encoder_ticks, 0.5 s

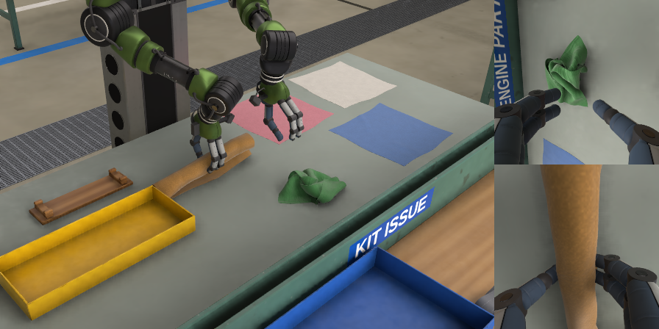R joints -21 -10 83 15 -109 24, 284 -114 837, 1 0 -100, 100 -4 2, 31, tips 0 -25 145, 12 23 146, -12 22 147. L joints -32 -3 94 6 -100 31, 432 31 931, 48 -1 -88, -88 2 -48, 40, tips 0 29 146, 12 -28 147, -12 -28 147. Torso joints 830. Base. Camera 1316 -1024 1724, -58 60 -54, 71 70 2
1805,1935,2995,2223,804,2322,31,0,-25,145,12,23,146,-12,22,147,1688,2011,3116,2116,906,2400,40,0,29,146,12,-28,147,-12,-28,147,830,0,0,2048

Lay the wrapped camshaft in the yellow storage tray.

1803,1921,3045,2222,779,2331,14,0,8,129,12,-4,136,-12,-7,135,1688,2011,3115,2116,906,2400,40,0,29,146,12,-28,147,-12,-28,147,830,0,0,2048
